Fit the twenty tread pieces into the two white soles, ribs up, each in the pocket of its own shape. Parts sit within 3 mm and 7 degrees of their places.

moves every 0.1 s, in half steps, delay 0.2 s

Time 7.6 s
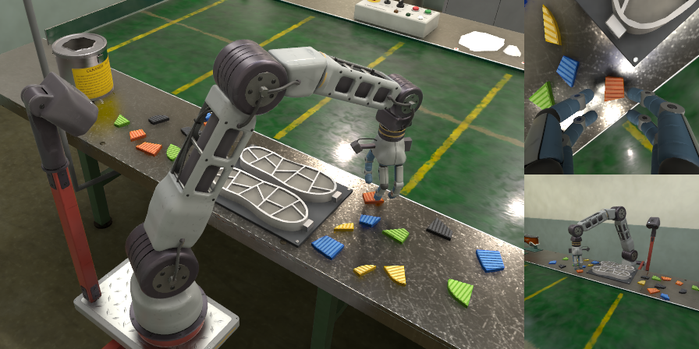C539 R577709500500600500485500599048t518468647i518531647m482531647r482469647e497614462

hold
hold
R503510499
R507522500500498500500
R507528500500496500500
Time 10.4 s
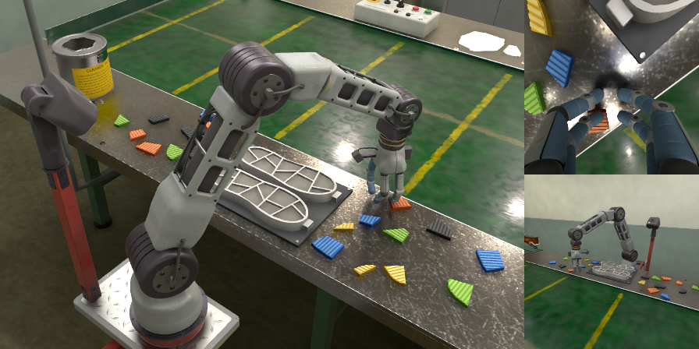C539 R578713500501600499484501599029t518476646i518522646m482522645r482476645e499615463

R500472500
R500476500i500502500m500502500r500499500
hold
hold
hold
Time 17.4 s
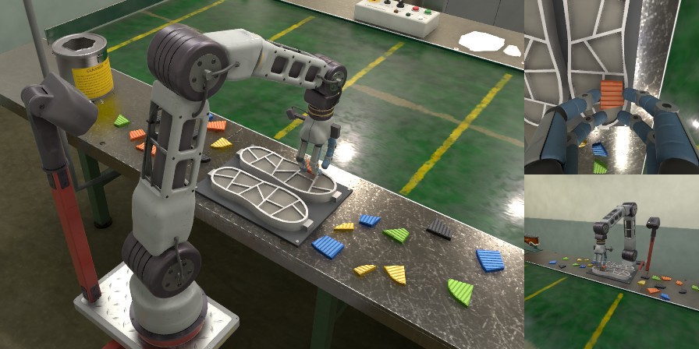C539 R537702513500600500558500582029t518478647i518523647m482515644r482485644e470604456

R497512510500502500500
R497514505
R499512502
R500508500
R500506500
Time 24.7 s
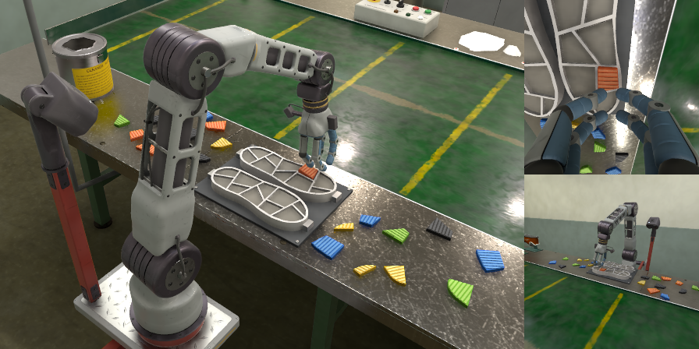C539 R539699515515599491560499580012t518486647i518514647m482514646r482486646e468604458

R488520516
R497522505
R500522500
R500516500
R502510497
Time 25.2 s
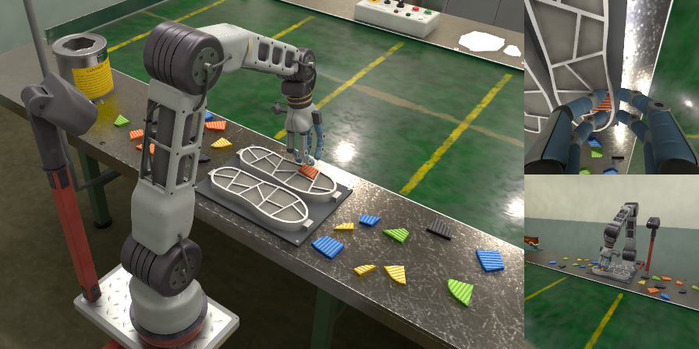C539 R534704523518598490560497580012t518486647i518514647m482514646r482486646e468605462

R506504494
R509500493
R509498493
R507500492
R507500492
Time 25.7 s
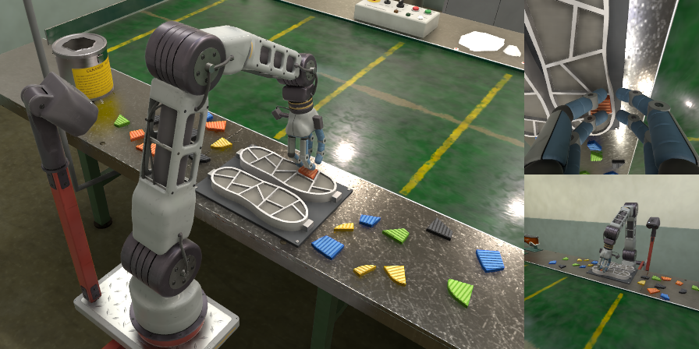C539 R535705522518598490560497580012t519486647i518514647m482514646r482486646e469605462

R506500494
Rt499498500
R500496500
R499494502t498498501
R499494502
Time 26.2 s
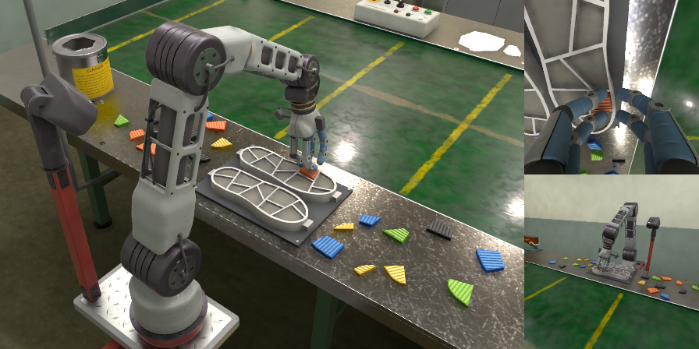C539 R536705521518598490560497580011t519487646i518514647m482514646r482486646e469605461

hold
hold
hold
R501490498t500502500i500497500m500497500r500503500
R501482498t500503499i500495498m500496499r500504499
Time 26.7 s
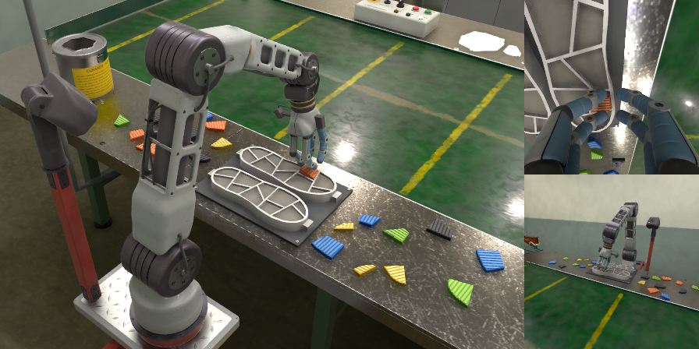C539 R535704521518598490560497580012t518486647i518514647m482514646r482486646e469605461

R503482490501500503500t500507498i500490496m500491497r500509497
R507490481501500505500t500509496i500487494m500488494r500513494
R513496470502500508500m500490496r500510496
R515500467502500508500t500497502i500505503m500505503r500496503
R513504470500500507500m500505503r500495503
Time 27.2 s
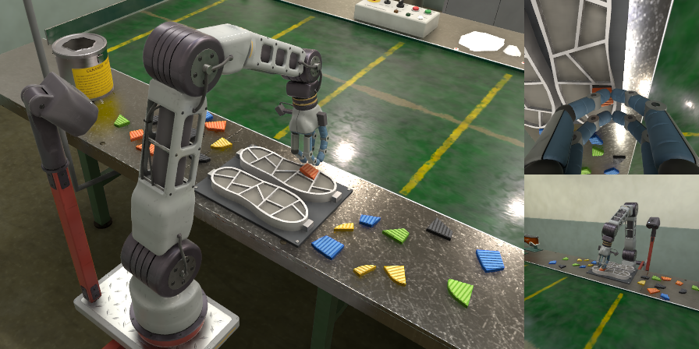C539 R536701519516598491560498580000t518493645i518505643m482506644r482494644e468604459

R507506481
R503506490
hold
Ri500501500
hold
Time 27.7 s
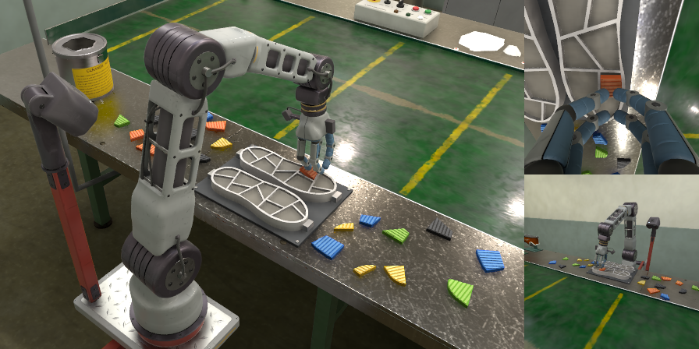C539 R538702514512599491560500580004t518490647i518510646m482511646r482489647e469604458

hold
R500502500
R500504500
R500512500
R500520500
R500528500
R500530500
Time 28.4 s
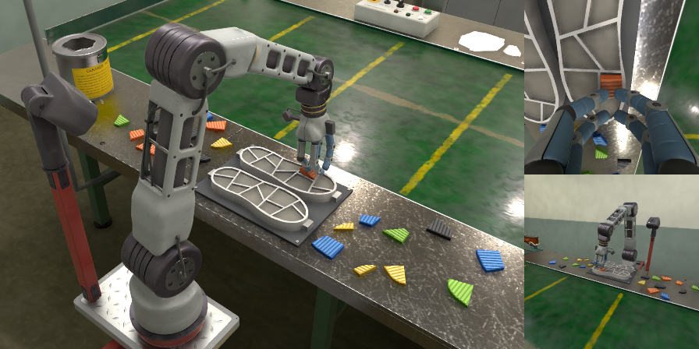C539 R538704513512599491560500580005t518490647i518511646m482511646r482489647e470604458

R500526500t500499500
R500524500500500500500
Rt500498501i500501501m500499500r500501500
Rt500503499i500495498m500493497r500507497
Rt500508498i500488496m500486494r500514494
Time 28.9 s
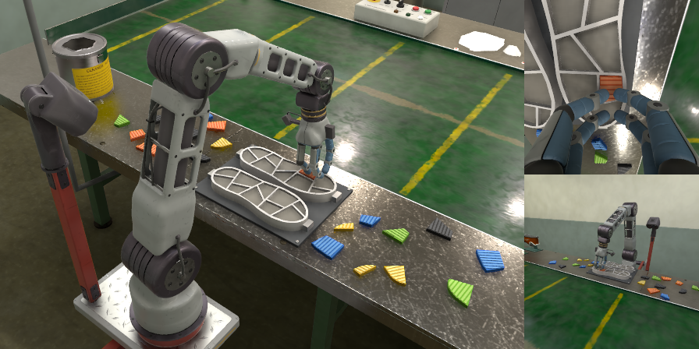C539 R538705513511599493560500580005t518490645i518511645m482511646r482489647e470605459

R505512496t500505499i500492497m500491496r500509496
R512490491t501491502i500509502m500508501r500492501
R529478475499504497500t500476503i500526503m500525502r500475502
R546476453503506499500t500473502i500530503m500529502r500471502
R565486434503510502500
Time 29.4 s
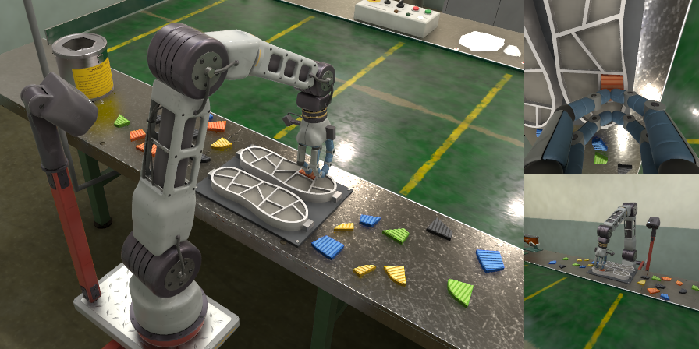C539 R540705512511599492559500580007t518487645i518510645m482509645r482491645e470605458

R581492418505514503500
R592498408504516505500
R595500403504516505500m500502500
R593504402504516505500
R592504403505518503500
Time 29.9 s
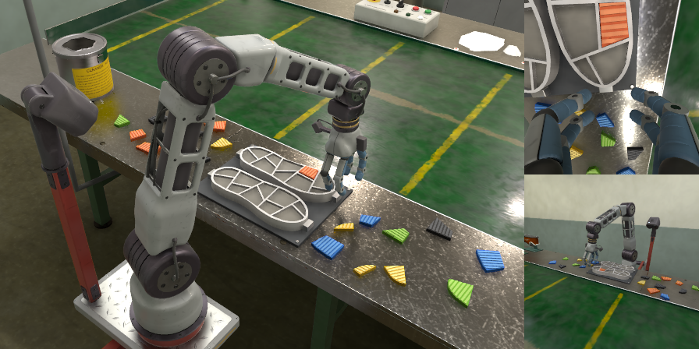C539 R556702496508600495567499574056t518464647i518536647m482535647r482465647e475605454

R590510407504518505500
R583514414504516505500
R570524430504514505500
R552534447503512502500
R531540467501510503500
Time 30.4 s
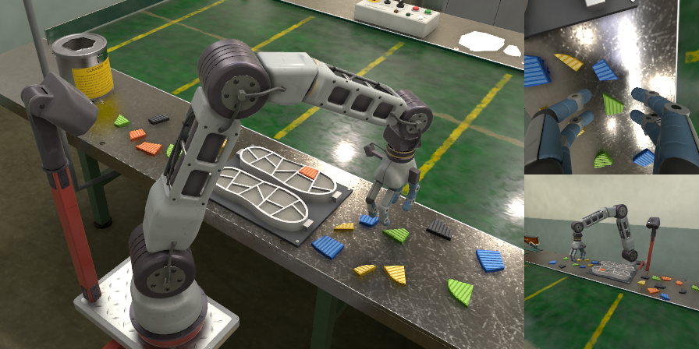C539 R580704470502600499578499563056t518464647i518536647m482536647r482464647e494611450

R514534485
R504524498500502500500
hold
hold
hold
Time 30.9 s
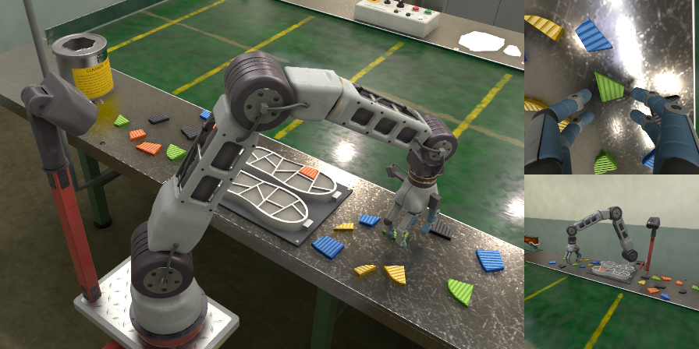C539 R586711464500600500581500558056t518464647i518536647m482536647r482464647e500614449

hold
hold
R499512502t500503500i500496500m500496500r500504500
R499524502t500507500i500493500m500493500r500507500
R499524502t500510500i500490500m500490500r500510500
R499516502t500507500i500495500m500495500r500505500
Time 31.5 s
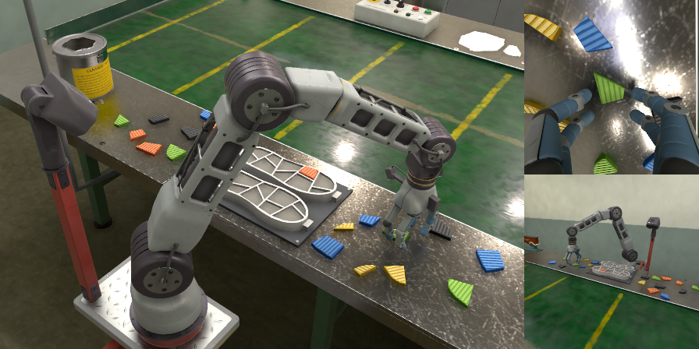C539 R586714464500600500581500558051t518467647i518533647m482533647r482467647e501614449

Rt500505500i500495500m500495500r500506500
Rt500501500i500498500m500498500r500502500
Rt500504499i500493499m500493499r500507499
Rt500505498i500491498m500493498r500508498
R498506499t500506498i500490498m500492498
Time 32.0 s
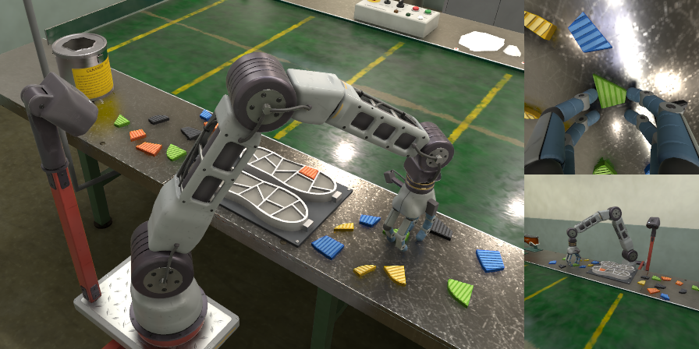C539 R586715464501600500581500558039t518474647i518529647m482526647r482474647e501614449

R498504499r500505499
R498502499m500498500
R498494499t500505499i500491499r500501500
R498480499499498502500
R491462504500490500500t500504499i500493498m500502500r500498500
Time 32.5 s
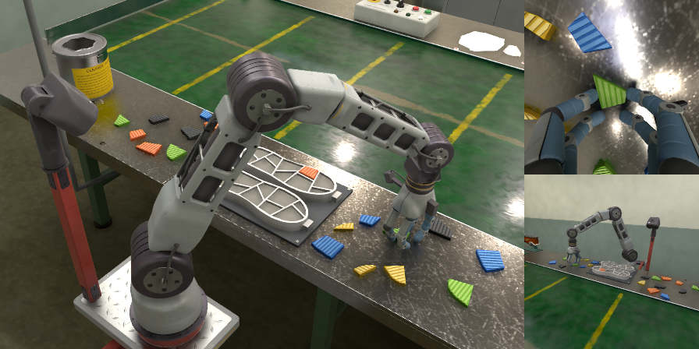C539 R586715464500600500581499558037t518475646i518528646m482519645r482482645e501614449

R478446513500478500500i500494498
R452442525500462500500
R424452539500446500500i500494499
R401468550500438500500
R390480556500434500500
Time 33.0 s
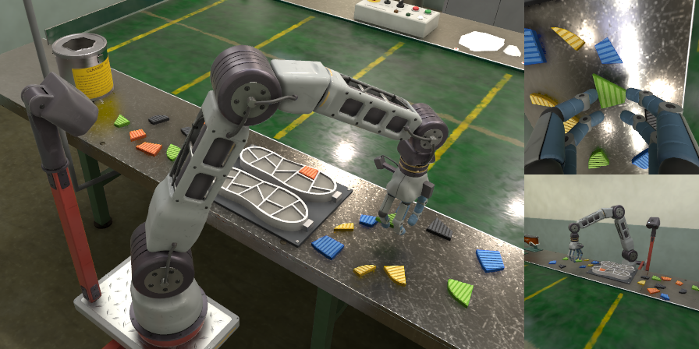C539 R579705468500600500569500573037t518474646i518527646m482521645r482480645e494611449

R386488558499432502500
R385492557499432502500
R386496558501432503500
R385496557502434501500i500493498
R386500558502434501500t500505499i500492498m500499500r500501500
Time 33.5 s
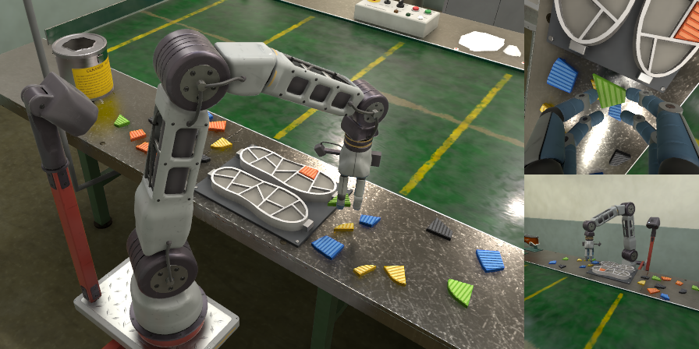C539 R551701482501600499517500599037t518474646i518528647m482521645r482480645e472604448

R386500558500434500500
R392504557499432502500
R399504552501432503500
R415510542501438503500
R431514534501450503500
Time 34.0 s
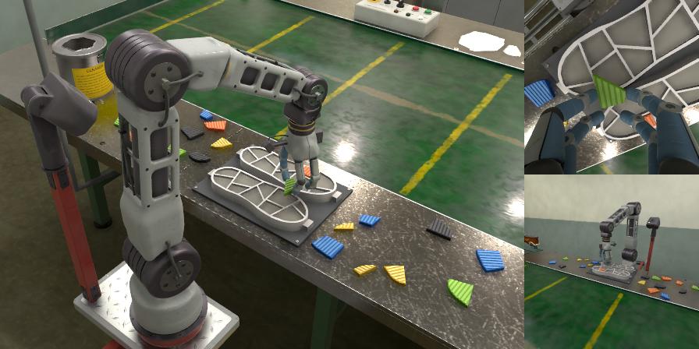C539 R521701498501600500453501588037t518474646i518527646m482520645r482481645e454601442

R452518525501464503500
R475522515501478503500t500504499i500494499m500501500r500499500
R490518506502490501500
hold
R500502500
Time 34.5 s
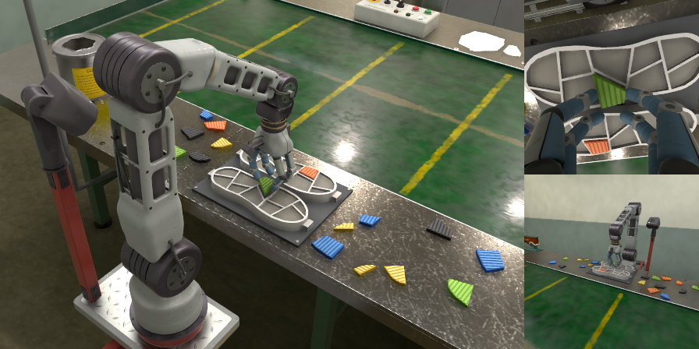C539 R510706503500600500430500571037t518474646i518527646m482520645r482481645e452601441

hold
hold
hold
R503502499
hold
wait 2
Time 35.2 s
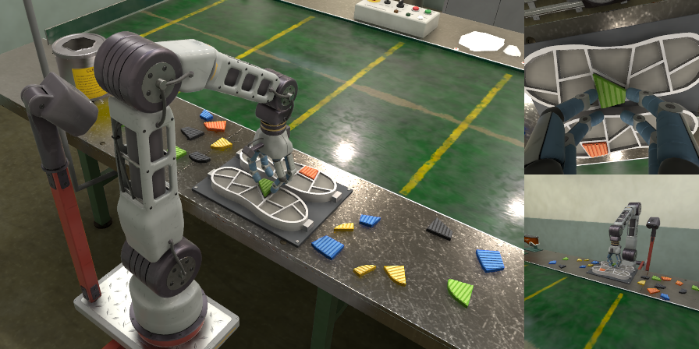C539 R510706503500600500430500571037t518474646i518528647m482521645r482480645e452601441

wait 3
R500504500t500502499i500497499
R500506500t499500500i500499500
R500506500t500499500i500501500m500501500r500499500
hold
Rt500499500i500501500m500502500r500498500
R500498500t500499500i500501500m500502500r500498500
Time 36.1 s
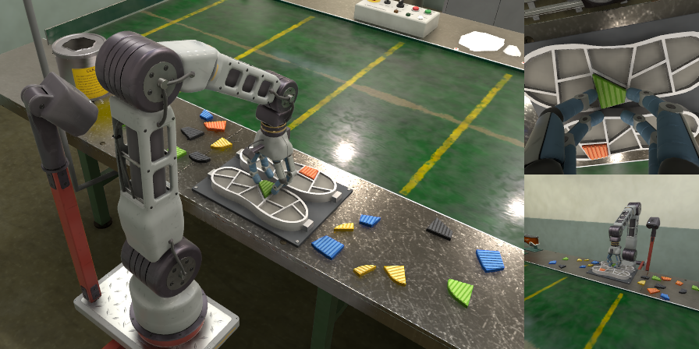C539 R510707503500600500430500571040t518473646i518529647m482521645r482480645e453601442

R500486500t500495500i500505500m500506500r500494500
R500474500t500496500m500508501r500492501
R500478500i500503500m500507501r500492501
Ri500499500m500505501
Rr500497501
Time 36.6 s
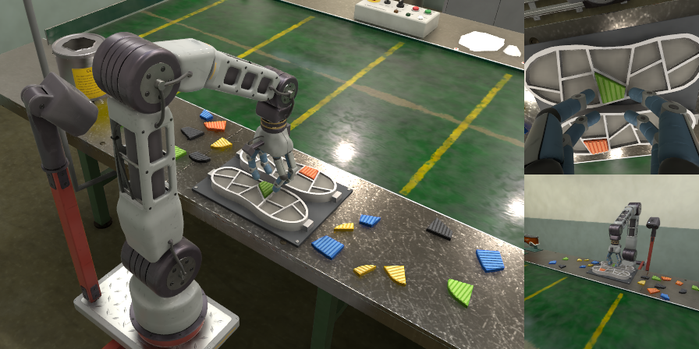C539 R510704503500600501430500571048t518469646i518533647m482528646r482473646e452601441

Ri500499500
hold
R500498500501500498500t500503500i500497500m500497500r500503500
R501496498503500495500t500507500i500493500m500493500r500507500
R499496497506500494500t500510500i500490500m500490500r500510500
R499498497507500492500t500511500i500489500m500489500r500511500
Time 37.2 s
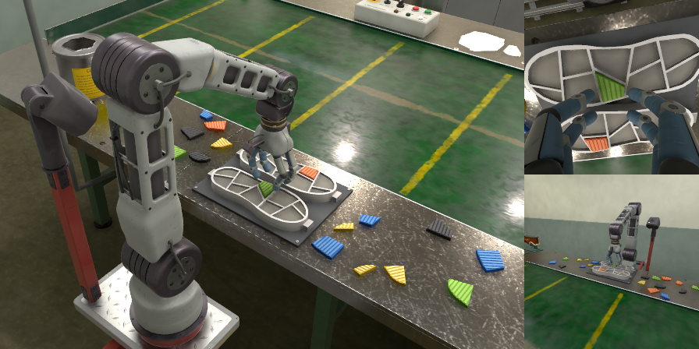C539 R510703503501600501430500571042t518472646i518529647m482528646r482471647e451601440

R499500497507500492500t500511500i500488500m500489500r500512500
R500500500507500492500t500510500i500488500m500489500r500511500
R498500499507500492500t500508497i500488496m500489496r500512496
R498500499507500492500t501500500i500499500m500499500r500501500
R498500499506500494500t500501501i500499501m500500501r500501501
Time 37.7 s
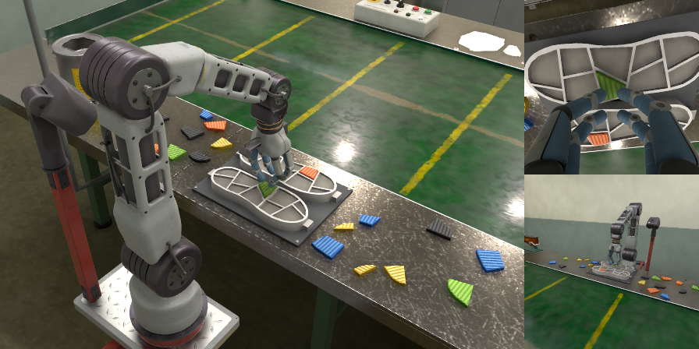C539 R510703503508599507430500571008t518488646i518512646m482512646r482488646e447601436

Rt500506498i500491497m500492497r500509497
R500502500t500519491i500472485m500473486r500527485
Rt500499501i500501501m500501501r500498501
R500508500m500505503r500494503
R500516500i500507503m500505503r500494503
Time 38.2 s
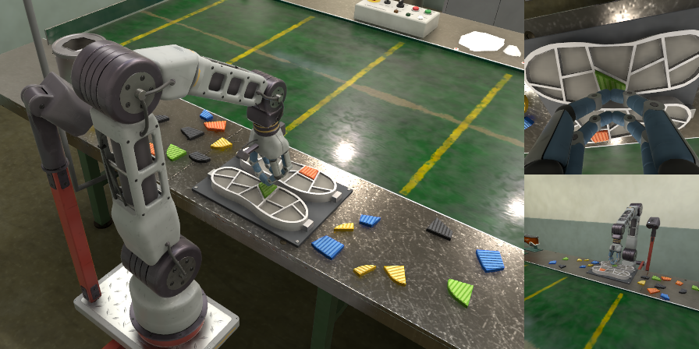C539 R510703503510599510430500571000t518493644i518504643m482506643r482495644e445601434

R500526500r500497501
R501530498
R500530500
hold
Rt500500501i500498500m500496498r500504498
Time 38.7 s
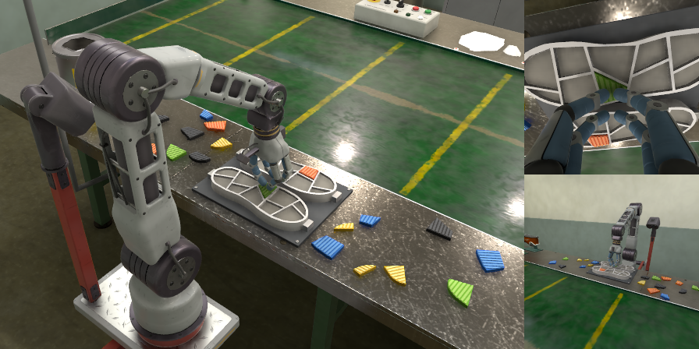C539 R510705503510599509430500571005t518490645i518511645m482511647r482489647e447601435

R498528499t500505499i500492498m500489496r500511496
Rt500510496i500485494m500483492r500517492
R500522500t500511496i500483493m500483492r500517492
R505502499503504502500t500502499i500496497m500494496r500506496
R517482494503508502500t500488503i500513502m500511501r500489501
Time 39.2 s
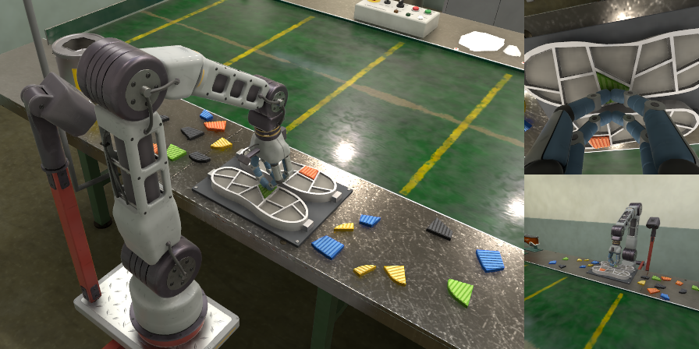C539 R511706503510599508430501571000t518493643i518505643m482506645r482494645e447601436

R542476483503516502500t500478503i500524503m500523502r500477502
R569478473502526504500t500479503i500524504m500523503r500477503
R594490463501542505500m500516501
R611496454500554507500r500493500
R620500450499560509500i500502500
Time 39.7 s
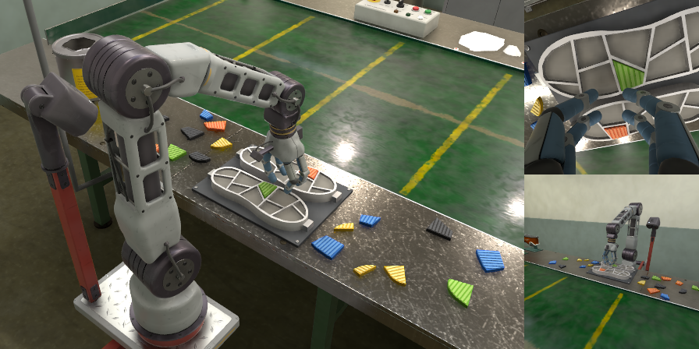C539 R523702498508599508444498583041t518471647i518528647m482528647r482472647e451601440

R622502451498560508500m500501500
R624502452496560507500
R622506451496562507500
R614512453496562507500
R601518460495560504500
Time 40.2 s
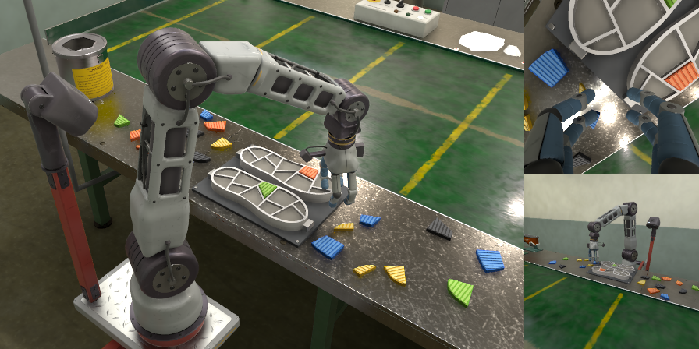C539 R554702485503600504494496600044t518470647i518530647m482530646r482470646e472604449

R576528470495550504500
R552536479496540502500
R528536489497526501500
R512530495498514499500
R502518501500506500500
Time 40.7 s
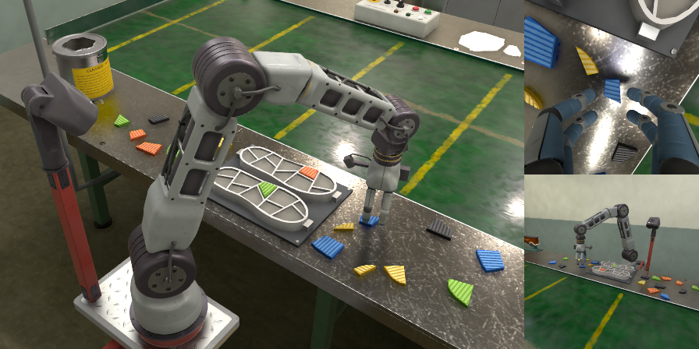C539 R571709478500600500532500595044t518470647i518530647m482530646r482470646e487608451

hold
hold
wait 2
R500512500t500504500i500496500m500497500r500503500
R500522500t500508500i500493500m500493500r500507500
R500524500t500511500i500490500m500490500r500510500
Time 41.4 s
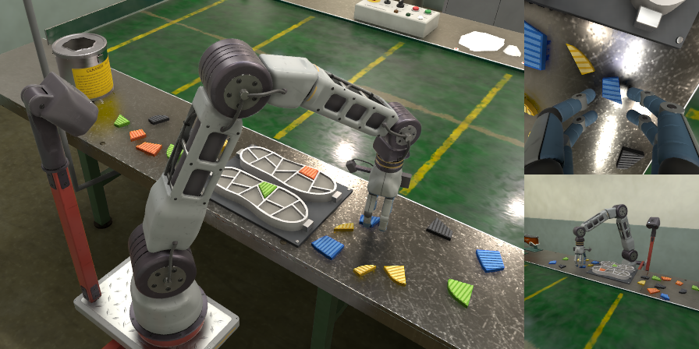C539 R572712478500600500536500593044t518470647i518530647m482530646r482470646e490609452

R498516499t500506500i500495500m500490500r500510500
Rt500506500i500495500m500495500r500505500
Rt500502500i500499500m500499500r500501500
R499506502t500505498i500493498m500497498r500503498
Rt500506498i500490497m500494498r500506498
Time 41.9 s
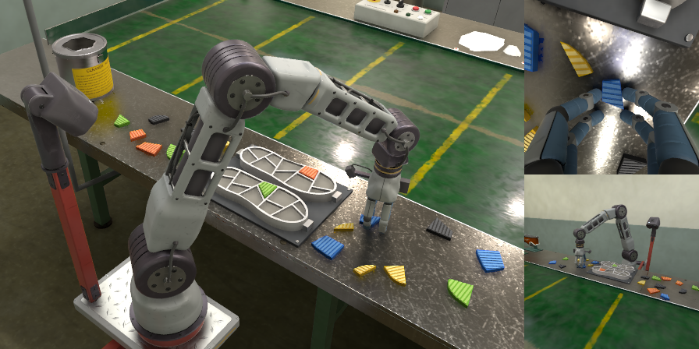C539 R572715478500600500536500593027t518480647i518522647m482519646r482481646e491610453

hold
R500504500
R500502500i500492498
R500492500
R500478500
R486458504i500493498
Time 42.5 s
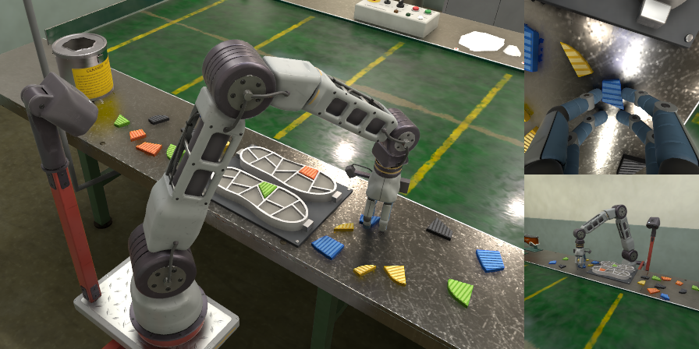C539 R571716478500600500536500593024t518481647i518521646m482514645r482486645e492610453

R467444508500502500500i500494499m500501501r500499501
R434444517500504500500t500504499m500502501r500498501
R401458525500504500500
R378472530500504500500
R370482532500506500500
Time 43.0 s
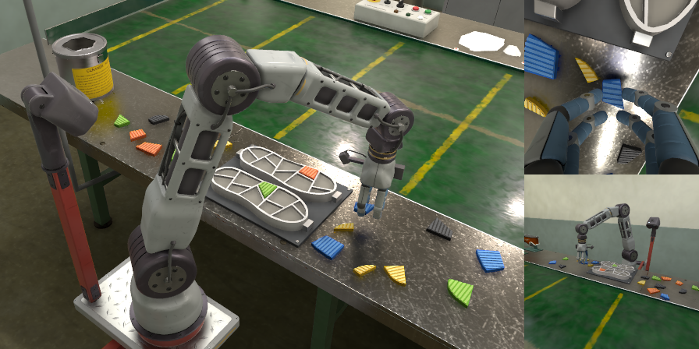C539 R565706479500600500538500593025t518481647i518522647m482515645r482485645e483607451

R369490534
R366494534500504500500
R366498534499504502500
R367500533501506503500
R372502531501506503500t500505498i500493498m500499499r500501499
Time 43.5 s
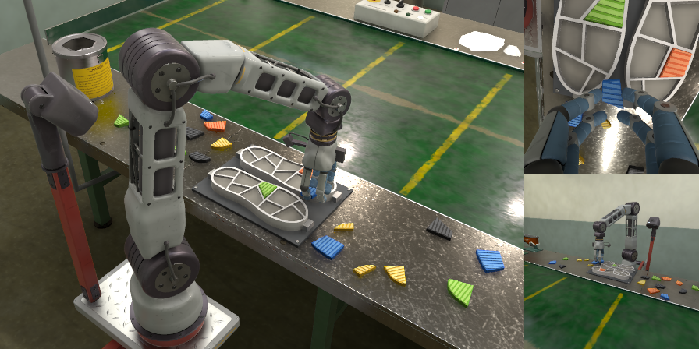C539 R533701488501600500541500591025t518481647i518521647m482515645r482485645e458601444

R378504530502506501500i500492498
R393508527
R412510523501504503500
R439516517
R464520509
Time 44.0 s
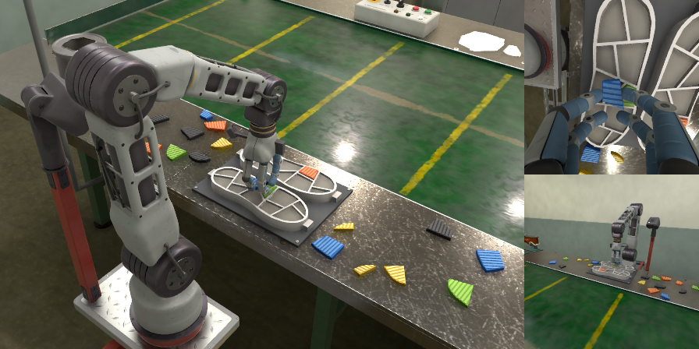C539 R502702495501600500545500589025t518481647i518521647m482514645r482486645e443602431

R484518504i500494498m500501501r500499501
R495510501t500504499
hold
hold
hold
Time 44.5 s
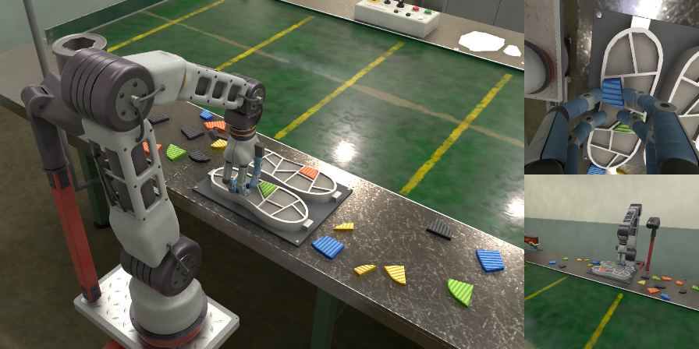C539 R492706498500600500546500589025t518481647i518521647m482515645r482485645e443602429

hold
R501502503
R501502503500502500500
hold
hold
hold
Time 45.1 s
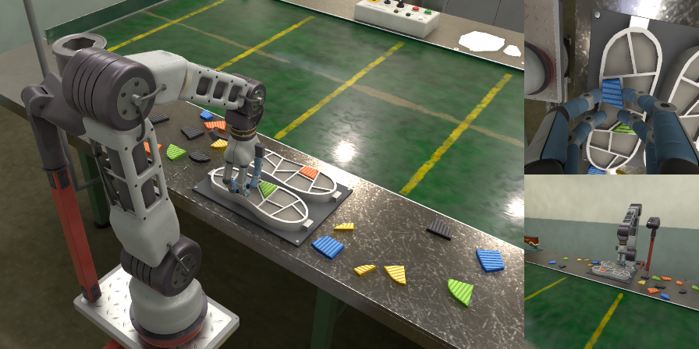C539 R493706498500600500547500588025t518480647i518521647m482515645r482485645e443602429

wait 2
R500504500t500502499i500497499
R500506500500498500500t500501500i500499500
R500506500t500499500i500501500m500501500r500499500
hold
Rt500499500i500501500m500502500r500498500
R500498500t500499500i500501500m500502500r500498500
R500486500t500495500i500505500m500506500r500494500
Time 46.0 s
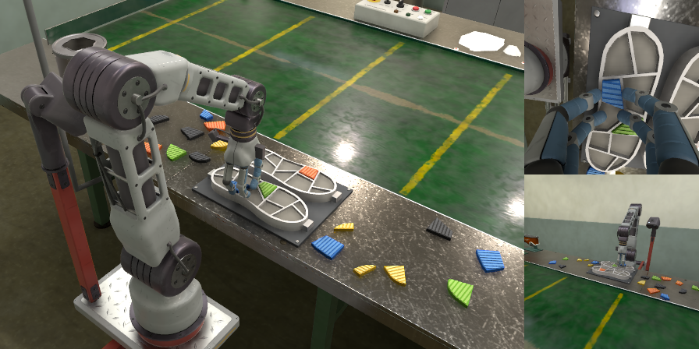C539 R493707498500600500546500589028t518479647i518523647m482516645r482484645e444602430

R500474500m500507501r500493501
R500478500i500503500m500507501r500493501
Ri500500499
hold
Ri500499500
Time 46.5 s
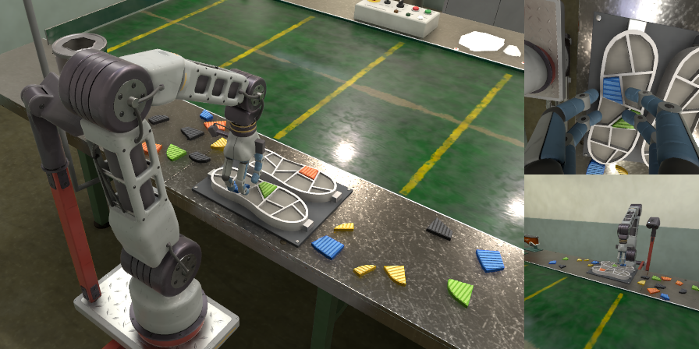C539 R493703498500600500546500589037t518474647i518526646m482524646r482475646e442602428

Rm500501500r500499500
R502500501498500496500t500505499i500498500m500497500r500503500
R504498505494500490500t500508499i500494500m500493500r500507500
R503496506491500483500t500511500i500491500m500490500r500510500
R500498504492500482500t500511500i500489500m500489500r500511500
R499500502492500486500t500504500i500490500m500495500r500505500
Rt500504500i500495500m500495500r500505500
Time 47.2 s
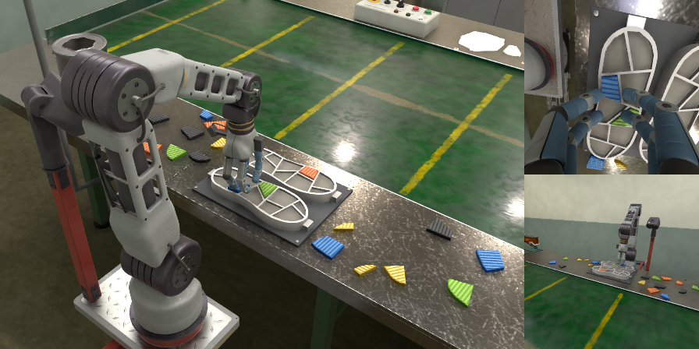C539 R493703499508600496546500589020t518484647i518520647m482518647r482482647e444602428

R500500500499500497500t500501500i500499500m500499500r500501500
R500500500t500507497i500492496m500491496r500509496
R500508500t500501500i500499500m500499500r500501500
R500518500t500503499i500495499m500496499r500504499
R498524499t500507497i500490496m500490496r500510496
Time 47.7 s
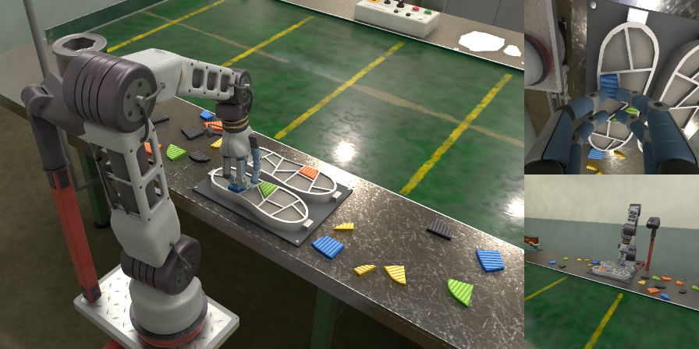C539 R493703499513599494546500589003t518491645i518510645m482509645r482491645e444602428

R500528500t500498501i500501501m500502501r500498501
R500526500t501495502i500504502m500504502r500496502
R500526500t501494504i500506503
R500524500t501494503i500505502m500501500r500499500
Rt501499501i500499500m500493497r500507497
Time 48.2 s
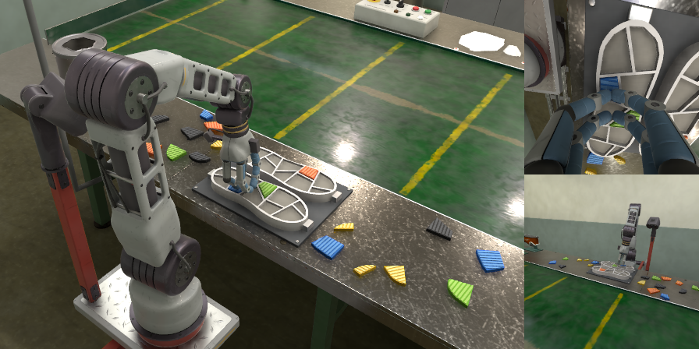C539 R493706499512599494546500589000t518493644i518506644m482509646r482491646e445602429

Rt501503500i500493498m500487495r500513495
R499520502t500505499i500490497m500486494r500514494
R499498506497498498500t500497501i500499500m500498498r500502498
R496478514498496496500t501484503i500516503m500515501r500485501
R491470539499486497500t501475503i500527503m500526502r500474502
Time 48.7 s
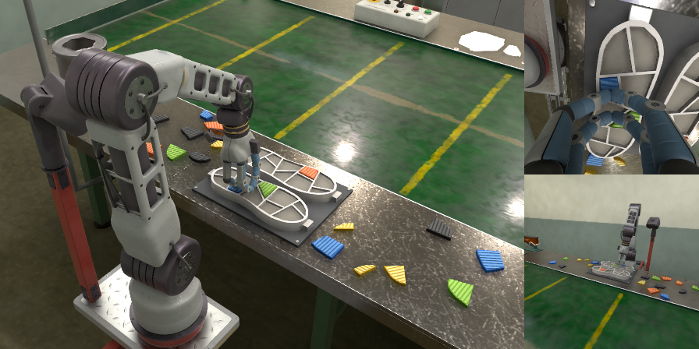C539 R493706499511599495546500589000t518493643i518505643m482506645r482494645e445602429

R484472567501474498500t500479502i500525502m500525502r500475502
R480484597500458500500m500516501
R475490613500446500500t500496500i500507500
R473498624500440500500
R472500625502438501500
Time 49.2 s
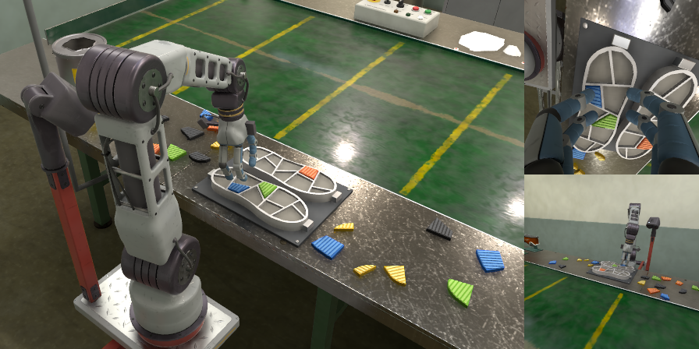C539 R490701511513599496530500595047t518468647i518531646m482531646r482469646e449601434

R472504625502438501500
R474508622502438501500
R477514614502438501500
R479520602502440501500
R484532574502448501500
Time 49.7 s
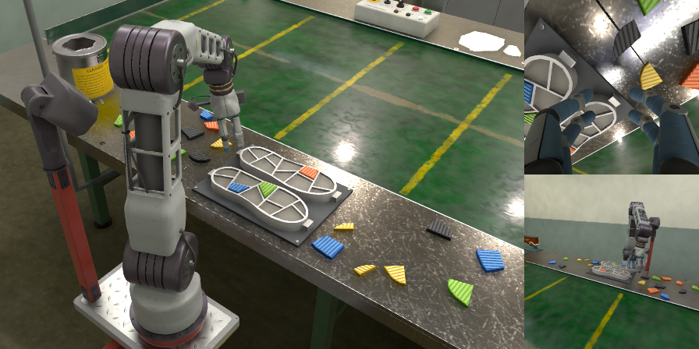C539 R484701543514599503477501597051t518467646i518533646m482533647r482467646e455603457

R490542548502460501500
R496540523502474501500
R498530508501486498500
R500516500501494498500
hold
